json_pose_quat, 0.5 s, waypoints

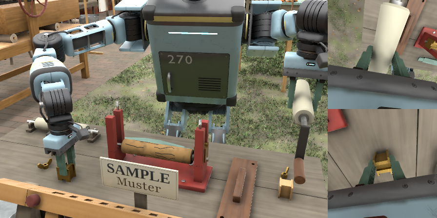R 567 -315 40, 0 0 -100, 99 -13 0, 33. L 529 314 270, 0 -2 -100, -13 -99 2, 44. Base. Camera 1323 136 581, -90 -19 -39, -20 98 -1
{"right": {"position": [0.567, -0.315, 0.040], "rotation": [0.001, -0.751, -0.661, -0.002], "gripper": 0.033}, "left": {"position": [0.529, 0.314, 0.270], "rotation": [0.008, 0.998, -0.064, 0.000], "gripper": 0.044}, "base": [0.000, 0.000, 0.000]}

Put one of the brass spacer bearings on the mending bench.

{"right": {"position": [0.566, -0.315, 0.038], "gripper": 0.051}, "left": {"position": [0.529, 0.314, 0.273], "rotation": [0.008, 0.998, -0.064, -0.001], "gripper": 0.034}}
